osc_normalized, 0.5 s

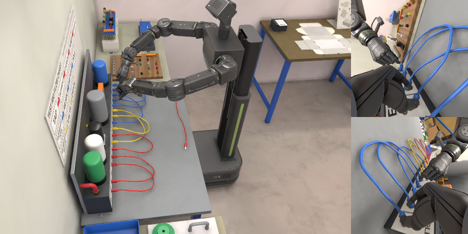R 663 -124 84, 52 -4 -85, 2 100 -3, 12, tips 12 22 104, 13 57 105, 5 36 62, -9 34 55, -18 34 49. L 664 32 85, 54 1 -84, 2 100 3, 12, tips 13 -22 104, 13 -56 105, 5 -37 62, -8 -34 55, -18 -33 50. Base. Camera 567 1463 1279, -13 -71 -69, -99 14 4

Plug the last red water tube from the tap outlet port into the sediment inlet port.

[-0.131, -0.054, 0.065, -0.178, 0.014, -0.458, 0.71, 0.000, 0.000, 0.000, 0.000, 0.000, 0.000, 0.000, 0.000, 0.000, 0.000, 0.000, 0.000, 0.000, 0.000, 0.000, -0.125, 0.368, 0.062, 0.175, 0.014, 0.321, 0.70, 0.000, 0.000, 0.000, 0.000, 0.000, 0.000, 0.000, 0.000, 0.000, 0.000, 0.000, 0.000, 0.000, 0.000, 0.000, 0.000, 0.000, 0.000]
